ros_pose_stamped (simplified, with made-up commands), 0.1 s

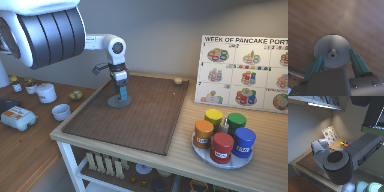R 738 92 54, 0 -1 -100, -71 -71 1, 66. Base. Camera 51 -287 531, 79 31 -54, 33 -94 -5
pose: {position: {x: 0.7380, y: 0.0920, z: 0.0540}, orientation: {x: 0.924, y: -0.382, z: 0.000, w: 0.004}}
gripper: {position: 0.0659}
base: {forward: 0.0000, left: 0.0000, turn_left: 0.000}

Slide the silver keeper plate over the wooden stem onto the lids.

pose: {position: {x: 0.7402, y: 0.1034, z: 0.0508}, orientation: {x: 0.924, y: -0.382, z: 0.001, w: 0.002}}
base: {forward: 0.0002, left: 0.0000, turn_left: 0.000}
